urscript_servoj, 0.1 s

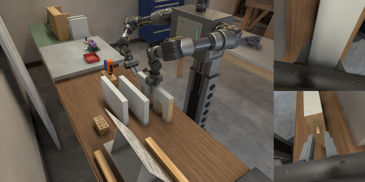R joints 51 64 -81 114 -35 17 40, 393 -213 160, 0 82 -57, 100 1 0, 22. L joints 92 -3 -117 107 -63 -6 108, 394 11 140, 0 0 -100, -100 0 0, 35. Torso joints 809. Base. Camera 1055 888 937, -42 -69 -59, -85 52 -1
servoj([0.8847, 1.1221, -1.4052, 1.9816, -0.6129, 0.3014, 0.7053]) # right
rq_move(204) # right
servoj([1.6037, -0.0561, -2.0439, 1.8656, -1.1071, -0.1009, 1.8864]) # left
rq_move(174) # left
set_torso([0.809])
set_base([0.000, 0.000, 0.0000])

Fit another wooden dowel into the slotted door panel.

servoj([0.8850, 1.1314, -1.4043, 1.9748, -0.6166, 0.3153, 0.6973]) # right
servoj([1.6034, -0.0522, -2.0443, 1.8699, -1.1051, -0.1059, 1.8860]) # left
rq_move(254) # left
set_base([0.000, 0.000, 0.0001])
